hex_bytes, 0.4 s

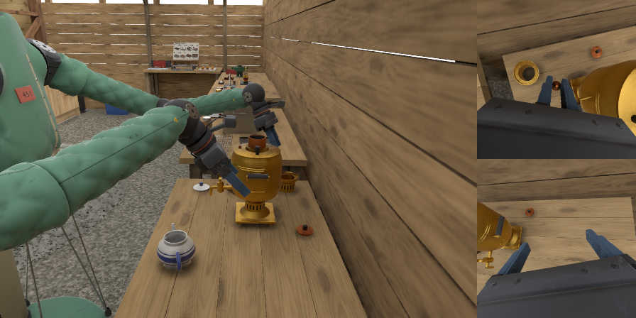R 3 336 750, 62 77 15, 23 0 -97, 110. L 151 398 1232, 44 87 -23, -47 0 -88, 17. Base. Camera 628, 0 35 94, 100 -1 0

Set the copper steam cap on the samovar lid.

800800800800800800000711B224B390A7FA628FFF800800800
